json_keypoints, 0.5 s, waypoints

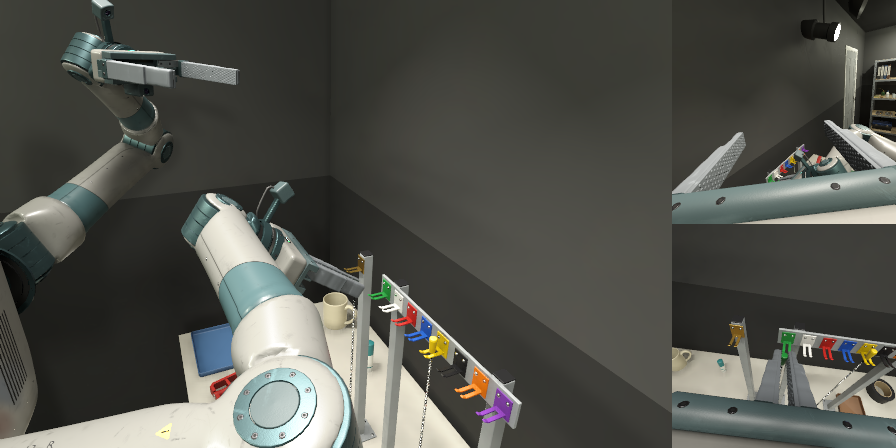R 647 52 1278, 81 13 -57, 16 -99 0, 10. L 435 174 1605, 75 -66 -7, -66 -75 4, 128. Base. Camera 463 -543 1659, 23 89 -40, 97 -25 1
{"right": {"points": [549.8, 36.0, 1346.2, 644.9, 66.8, 1278.0, 649.6, 36.9, 1277.9]}, "left": {"points": [345.3, 253.0, 1613.1, 386.5, 118.3, 1607.9, 483.8, 229.6, 1601.3]}, "base": [0.0, 0.0, 0.000]}

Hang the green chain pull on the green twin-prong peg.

{"right": {"points": [550.8, 31.4, 1346.2, 646.6, 57.0, 1277.9, 649.8, 37.1, 1277.9]}, "left": {"points": [345.2, 254.0, 1613.4, 386.5, 119.3, 1608.0, 483.7, 230.6, 1601.3]}, "base": [-0.1, 0.0, 0.000]}
